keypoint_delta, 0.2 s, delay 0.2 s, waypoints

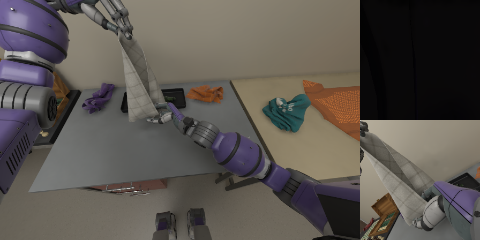R -114 368 281, -97 26 0, 0 0 100, 26, tips 15 26 124, 23 67 126, 6 68 125, -10 40 66. L -135 125 359, 65 74 -15, -72 67 17, 0, tips 15 -43 124, 23 -49 125, 6 -43 123, -10 -44 55. Base. Head -5 55. Camera 1342, 0 82 57, 100 0 0

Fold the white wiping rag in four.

R502501503500502515500502489t500507500i500491500m500494500r500500501 L501499501496504499502498498t503473487i496514494m499510493r500500500 B500500500
